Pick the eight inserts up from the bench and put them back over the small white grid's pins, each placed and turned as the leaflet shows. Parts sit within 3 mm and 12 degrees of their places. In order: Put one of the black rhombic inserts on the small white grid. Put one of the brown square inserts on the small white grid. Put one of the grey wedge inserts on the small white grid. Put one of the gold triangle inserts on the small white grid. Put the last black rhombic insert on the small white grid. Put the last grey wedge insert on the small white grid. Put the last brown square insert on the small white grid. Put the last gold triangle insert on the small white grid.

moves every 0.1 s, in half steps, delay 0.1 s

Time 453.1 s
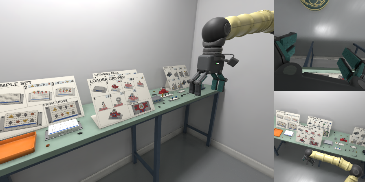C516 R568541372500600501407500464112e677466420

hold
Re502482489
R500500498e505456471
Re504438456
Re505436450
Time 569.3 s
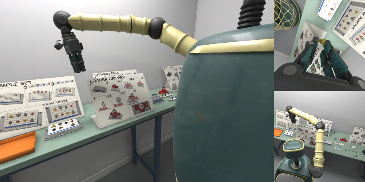C516 R415520417513598512430500571018e521467441

R459574443500506500500
R473592462500508500500
R483602477500508502500
R489606484500508500500
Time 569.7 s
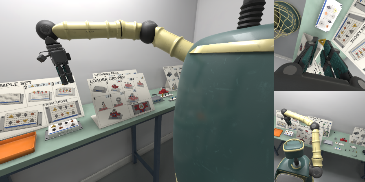C516 R407534407513598512433500574018e513473436

R491606487500508500500
R491608487500508500500
R494608489500506500500
R494606491500506500500
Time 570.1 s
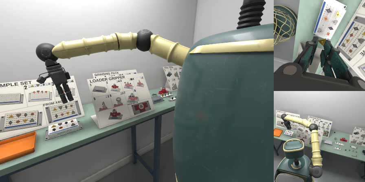C516 R404558404514598511438500578018e508484437

R495598493500508502500
R495584495500506502500
R499566496500504500500
R499548496
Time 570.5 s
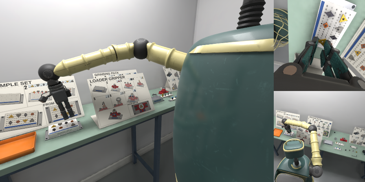C516 R403579402515598511442500581018e503495438

R500528498
R500510500
hold
hold
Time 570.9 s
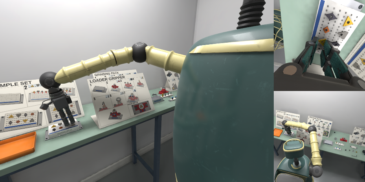C516 R403586402515598510442500582018e502499438

hold
R500504500
R500508500500498500500
R500510500
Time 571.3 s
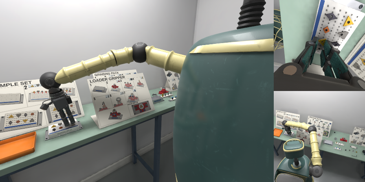C516 R403587402515598510442500582018e502499438

R500508500
R500508500
R500506500
R500504500
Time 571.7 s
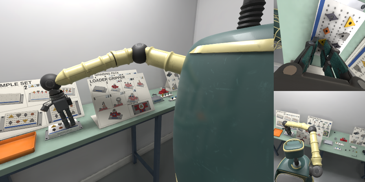C516 R403589402515598510442500581018e502500438

hold
hold
R500502500500500500510
R500502500502500500505
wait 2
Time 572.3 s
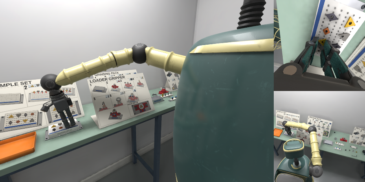C516 R403589402515598511442500581018e502500438

hold
hold
R500492500
R500474500
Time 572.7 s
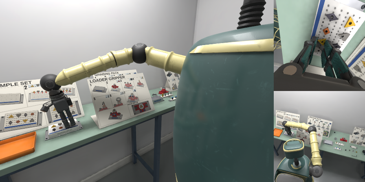C516 R403589402515598511442499581023e502500438

R493446495500500500540
R483422485498500500540e497464476
R476416482500500500540
R476424482500498500540
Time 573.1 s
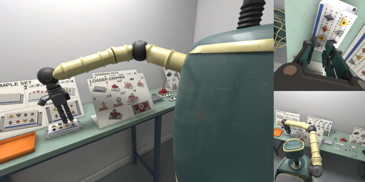C516 R401578401514598511442500581035e502495436

R483442487500498500540
R489460494500500500540
R495478495500500500535
R497492496
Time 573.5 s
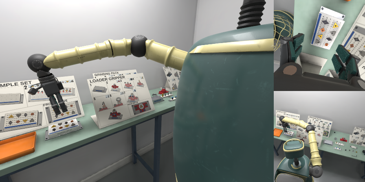C516 R397565398514598511441500581109e501490430

hold
hold
hold
hold
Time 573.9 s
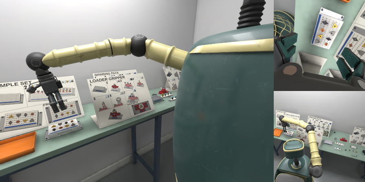C516 R397564398514598511441500581110e501490430

hold
hold
hold
hold
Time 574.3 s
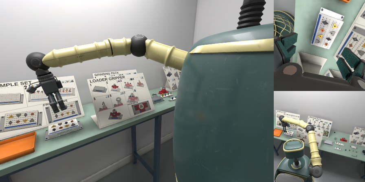C516 R397564397514598511441500581110e501490430

hold
hold
hold
hold
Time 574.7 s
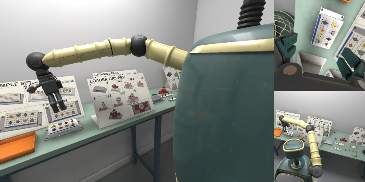C516 R397564397514598511441500581110e501490430

done
